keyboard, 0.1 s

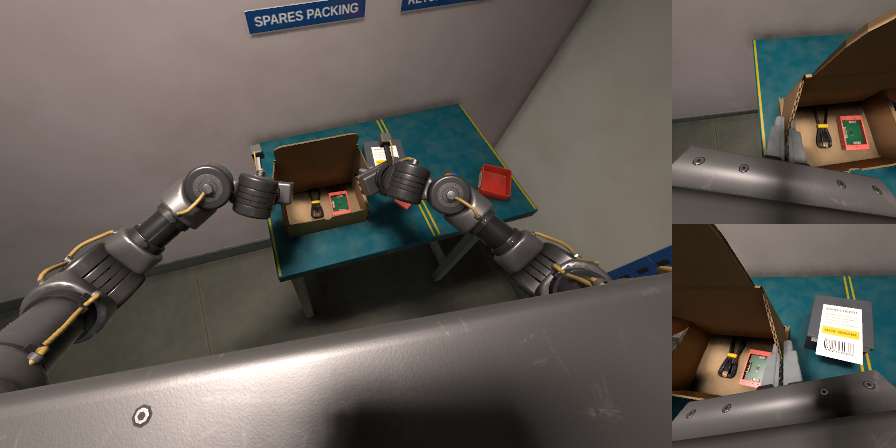R 77 606 500, -32 66 68, 87 -9 49, 2. L -156 604 444, -4 76 64, 99 9 -5, 2. Base. Camera 742, 0 87 49, 100 0 0

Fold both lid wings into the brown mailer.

R> a3 e3 j1 x2 L> d3 w1 i1 q4 l1 x2
